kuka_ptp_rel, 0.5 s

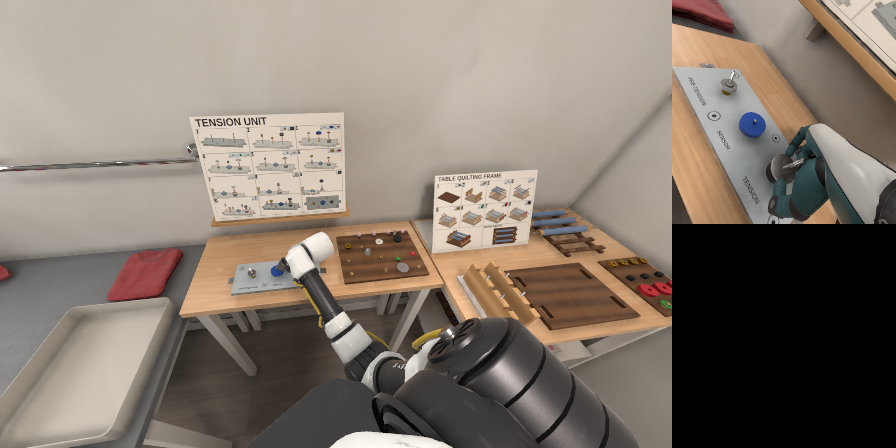R joints 15 3 96 1 -73 3, 524 -251 833, 0 0 -100, 100 -5 0, 21, tips 17 22 106, 17 71 108, 6 44 64, -10 42 57, -22 41 52. Torso joints 375. Base. Head -37 41. Camera 69 -54 1483, 59 -45 -67, -60 -80 1

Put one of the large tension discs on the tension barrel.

PTP_REL {A1 0.00, A2 0.01, A3 -0.15, A4 0.01, A5 0.15, A6 0.00}
GRIP(31.4)
SET_thumb({thumb_x -1.2, thumb_y -7.3, thumb_z 1.6})
SET_index({index_x -1.6, index_y 8.7, index_z 0.6})
SET_middle({middle_x -0.1, middle_y 1.6, middle_z 4.2})
SET_ring({ring_x -0.3, ring_y -0.3, ring_z 3.6})
SET_little({little_x -0.4, little_y -1.5, little_z 2.9})
